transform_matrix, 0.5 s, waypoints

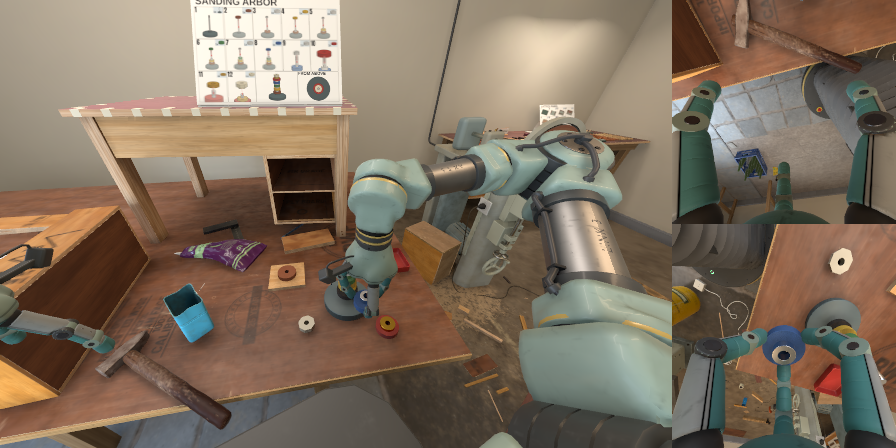R 348 -218 926, 1 0 -100, 92 -39 1, 44, tips 0 -29 146, 26 15 146, -26 15 146. L 398 269 986, 0 0 -100, 0 -100 0, 142, tips 0 82 147, 71 -41 147, -71 -41 147. Base. Head -25 33. Camera 105 -37 1301, 76 -35 -55, -42 -91 0
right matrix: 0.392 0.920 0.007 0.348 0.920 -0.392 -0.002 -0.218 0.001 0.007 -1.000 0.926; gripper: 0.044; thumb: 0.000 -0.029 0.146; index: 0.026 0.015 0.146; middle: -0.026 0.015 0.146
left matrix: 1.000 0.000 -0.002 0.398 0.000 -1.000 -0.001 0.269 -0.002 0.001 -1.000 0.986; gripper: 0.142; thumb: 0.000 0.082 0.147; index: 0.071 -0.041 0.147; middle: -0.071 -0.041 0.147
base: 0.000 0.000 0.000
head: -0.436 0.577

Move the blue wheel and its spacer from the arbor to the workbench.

right matrix: 0.390 0.921 0.002 0.345 0.921 -0.390 0.003 -0.217 0.004 0.000 -1.000 0.797; gripper: 0.029; thumb: 0.000 -0.021 0.144; index: 0.015 0.009 0.142; middle: -0.014 0.008 0.142
left matrix: 1.000 0.000 -0.002 0.398 0.000 -1.000 0.000 0.269 -0.002 0.000 -1.000 0.986
base: 0.000 0.000 0.001
